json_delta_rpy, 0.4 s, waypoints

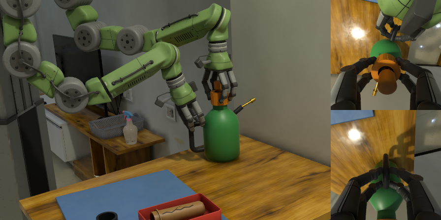R 516 12 132, 30 15 -94, -46 89 0, 10, tips 19 -12 146, 18 14 146, -18 13 145, -18 -13 146. L 596 52 212, 0 0 -100, -68 73 0, 39, tips 19 27 146, 18 -28 146, -18 -27 146, -18 27 146. Base. Camera 692 -1362 580, -19 94 -27, 98 17 -8

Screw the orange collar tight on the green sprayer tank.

{"right": {"position": {"x": 0.3, "y": 0.1, "z": 0.3}, "rotation": {"roll": 0.0, "pitch": 0.1, "yaw": 0.1}, "grip": 0.00, "thumb": {"thumb_x": 0.1, "thumb_y": 24.4, "thumb_z": -13.3}, "index": {"index_x": 1.0, "index_y": -35.9, "index_z": -22.9}, "middle": {"middle_x": 1.0, "middle_y": -32.9, "middle_z": -19.0}, "ring": {"ring_x": 1.0, "ring_y": 31.1, "ring_z": -16.3}}, "left": {"position": {"x": -0.2, "y": 0.3, "z": -0.3}, "rotation": {"roll": 0.2, "pitch": -0.3, "yaw": -52.7}, "grip": 0.19, "thumb": {"thumb_x": -0.5, "thumb_y": -24.0, "thumb_z": -8.5}, "index": {"index_x": 0.0, "index_y": 35.6, "index_z": -15.0}, "middle": {"middle_x": 0.0, "middle_y": 35.1, "middle_z": -15.0}, "ring": {"ring_x": 0.0, "ring_y": -36.1, "ring_z": -15.4}}, "base": {"forward": 0.0, "left": 0.2, "turn_left": 0.0}}
